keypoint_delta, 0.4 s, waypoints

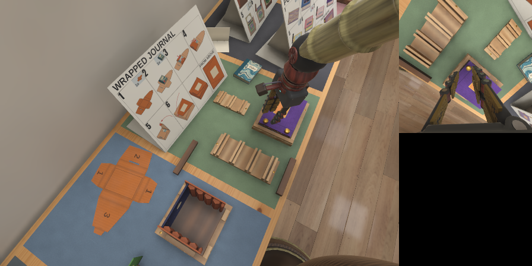R 220 632 386, -2 100 7, -24 -7 97, 33. Base. Camera 747, -2 89 45, 100 3 0

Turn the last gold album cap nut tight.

R517441422499518506476462601 B500500500
